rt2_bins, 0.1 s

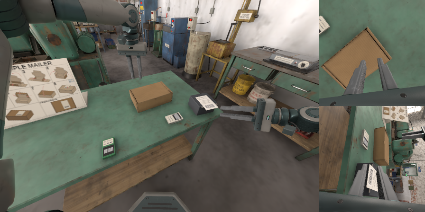R 499 -304 109, 46 82 -34, 42 13 90, 25. L 679 135 195, 0 1 -100, 4 100 1, 30. Base. Head 1 43. Camera 137 -1 482, 73 1 -69, 2 -100 0

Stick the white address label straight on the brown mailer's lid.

0 133 129 125 129 124 128 206 128 128 128 128 128 128 195 128 128 128 128 128
